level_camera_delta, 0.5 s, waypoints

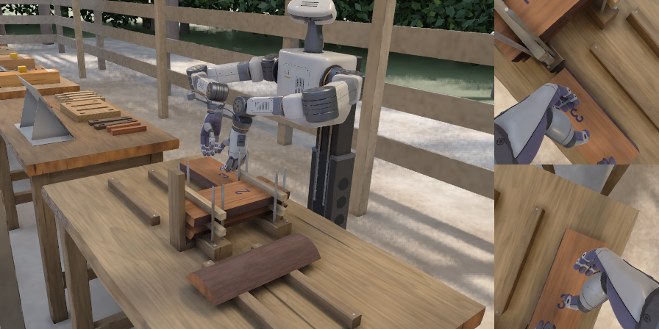R -129 561 1642, 14 68 -72, -37 71 60, 53, tips 15 13 124, 21 81 126, 4 81 125, -13 82 121, -28 83 109. L -73 562 1529, -50 68 54, -27 -71 65, 53, tips 15 -13 124, 21 -81 125, 4 -81 125, -13 -81 122, -28 -84 109. Base. Camera 688, 1 35 94, 100 -3 0

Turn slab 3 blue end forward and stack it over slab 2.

R542505515500578496501t500500500i500501500m500500500r500500500l500500500 L456504500500581497499t500500500i500500500m500500500r500500500l500500500 B500500500
